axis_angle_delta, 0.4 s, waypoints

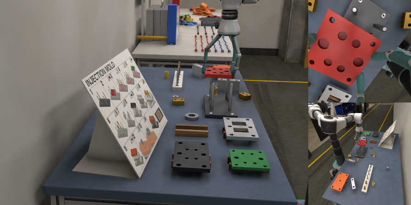R 427 -100 155, -3 0 -100, -100 6 3, 85, tips 0 -90 197, 20 17 198, -25 17 198. Base. Camera 672 1365 532, 2 -94 -33, -100 -3 1

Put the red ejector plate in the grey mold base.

position: -1.6 -0.4 -7.7; rotation: -0.63 -0.01 0.78 0.3; gripper: 6.9; thumb: 0.0 3.9 0.5; index: -0.4 -2.7 -0.5; middle: 0.4 -2.3 -0.4
base: 0.0 0.0 0.0
